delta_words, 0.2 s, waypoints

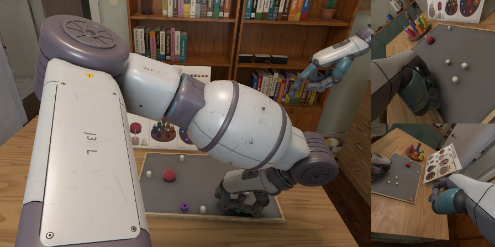R 400 279 665, 0 100 0, -95 0 30, 0, tips 44 96 117, 40 136 150, 8 50 80. L 149 519 441, 0 100 1, 95 0 -30, 5, tips 25 -38 133, 27 -74 135, 9 -53 81. Camera 530, 1 50 86, 100 -3 0

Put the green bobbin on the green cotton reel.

R right 0t500500500i500500500m500499500 L left 8 up 26 away 4 ccw 1 close 5t501495498i500504498m500499499
